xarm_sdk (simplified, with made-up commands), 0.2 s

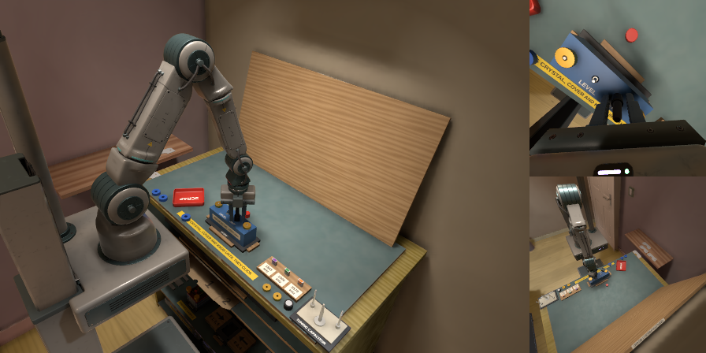R 414 -37 912, 1 0 -100, 77 -64 0, 29. Base. Camera -179 -739 1700, 59 58 -56, 73 -68 7
arm.set_servo_cartesian([414.1, -37.1, 912.5, 179.8, -0.3, 50.2])
arm.set_gripper_position(222)
base.move(0.0, 0.0, 0.0)

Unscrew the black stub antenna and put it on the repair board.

arm.set_servo_cartesian([413.6, -36.3, 912.4, 180.3, -0.3, 20.2])
